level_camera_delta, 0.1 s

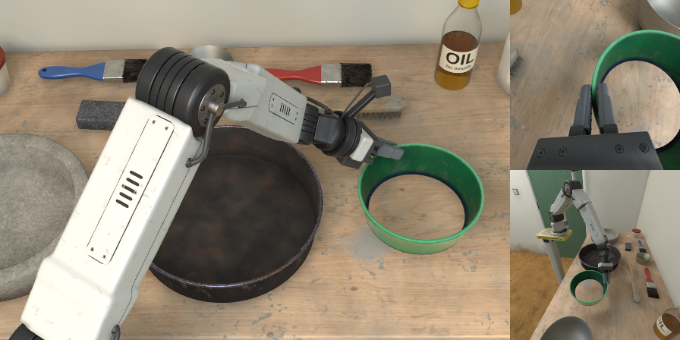R 175 950 779, 80 58 18, 38 -25 -89, 7. Camera 1044, -3 79 62, 100 4 0

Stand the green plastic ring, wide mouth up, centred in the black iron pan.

R475458499499491499493
